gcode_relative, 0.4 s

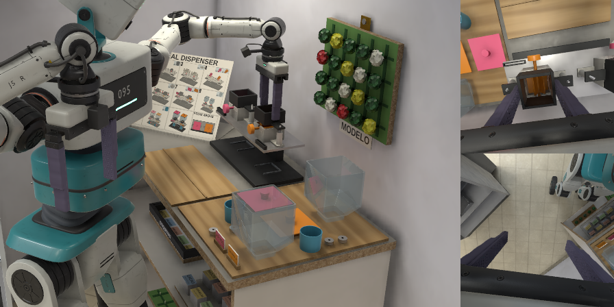R 301 -346 380, 0 0 -100, 0 100 0, 128. L 273 595 216, 0 -1 -100, -75 66 0, 71. Base. Camera 968 -1177 908, -39 83 -40, 90 43 2

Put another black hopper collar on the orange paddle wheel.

T2 G91 G1 X-0.2 Y0.0 Z-10.2 A0.3 B0.4 C0.5 S61.1
